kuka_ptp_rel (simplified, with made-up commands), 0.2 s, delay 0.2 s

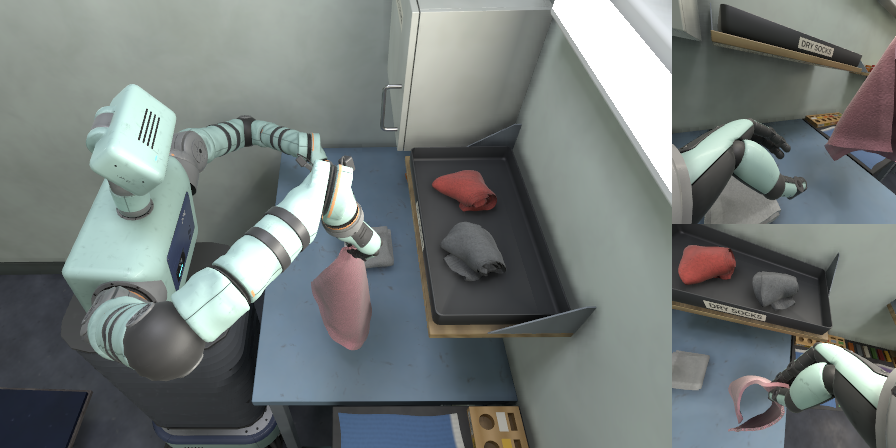R joints 144 62 -106 93 151 -94 116, 480 -103 415, -25 41 -88, 81 -41 -43, 0, tips 13 31 104, 18 41 105, 3 38 106. L joints 25 61 -12 127 95 -56 72, 444 146 202, -11 -81 -58, -99 14 0, 37, tips 13 -14 104, 18 -64 105, 3 -64 105. Torso joints 226. Base. Camera 464 -589 1072, -2 63 -77, 100 0 -2

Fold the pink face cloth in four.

R: PTP_REL {A1 0.84, A2 0.32, A3 -1.13, A4 0.76, A5 -0.61, A6 0.44, A7 3.42}
L: GRIP(37.6)
